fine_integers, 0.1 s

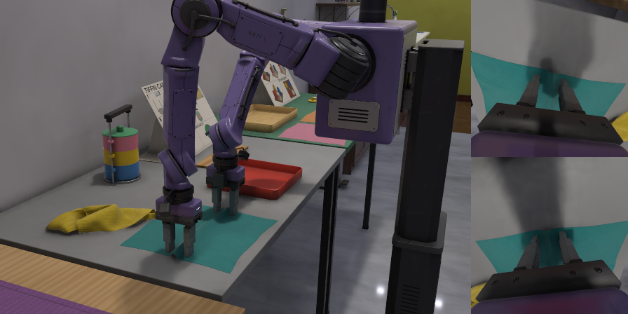R 388 67 13, 0 0 -100, -100 0 0, 39. L 388 321 13, 0 1 -100, 100 0 0, 39. Base. Camera -153 1262 577, 38 -88 -30, -92 -40 1
38806,6709,1332,-22175,22215,1,3893,38813,32131,1322,-22236,-22153,-75,3928,0,0,0

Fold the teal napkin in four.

38818,6719,1018,-22177,22219,4,3294,38884,32199,1108,-22295,-22214,-47,3328,16,0,3
